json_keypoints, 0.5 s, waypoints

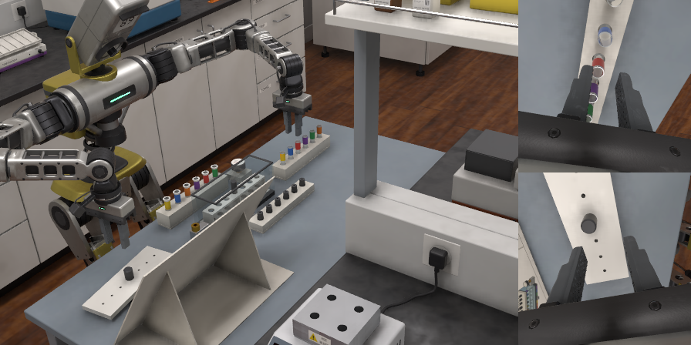R 385 -306 126, 0 0 -100, -99 -15 0, 40. L 419 380 121, 0 0 -100, -100 0 0, 25. Base. Camera 1506 -1112 1071, -55 66 -51, 79 60 -7
{"right": {"points": [385.6, -306.0, 246.1, 414.9, -301.7, 126.0, 355.8, -310.6, 126.2]}, "left": {"points": [419.5, 379.5, 240.7, 396.8, 379.7, 120.8, 442.1, 379.7, 120.7]}, "base": [0.0, 0.0, 0.000]}

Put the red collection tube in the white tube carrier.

{"right": {"points": [385.8, -306.0, 246.0, 415.1, -301.7, 125.9, 356.0, -310.6, 126.0]}, "left": {"points": [426.3, 388.9, 229.6, 403.6, 389.1, 109.6, 448.8, 389.1, 109.6]}, "base": [-0.3, 0.0, 0.000]}
